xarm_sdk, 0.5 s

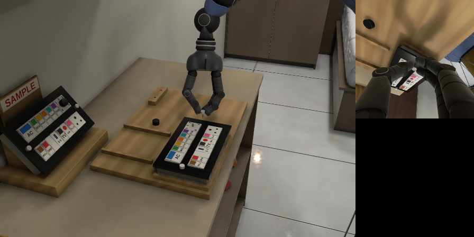R 695 -100 113, -2 35 -94, -95 -28 -9, 4, tips 0 -14 177, 15 10 177, -15 15 178. Base. Camera 587 876 697, 16 -83 -54, -98 -18 -1
arm.set_servo_cartesian([694.7, -99.5, 113.3, -174.7, 19.8, -71.6])
arm.set_gripper_position(24)
arm.move_thumb(0.0, -14.1, 176.5)
arm.move_index(15.2, 10.5, 177.3)
arm.move_middle(-15.2, 14.8, 178.3)
base.move(0.0, 0.0, 0.0)

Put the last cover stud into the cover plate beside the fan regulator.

arm.set_servo_cartesian([683.1, -89.7, 103.3, -170.4, 19.8, -59.6])
arm.set_gripper_position(0)
arm.move_thumb(0.0, -10.6, 175.6)
arm.move_index(15.2, 9.5, 177.3)
arm.move_middle(-15.2, 10.5, 177.1)
base.move(0.0, -0.1, 0.0)
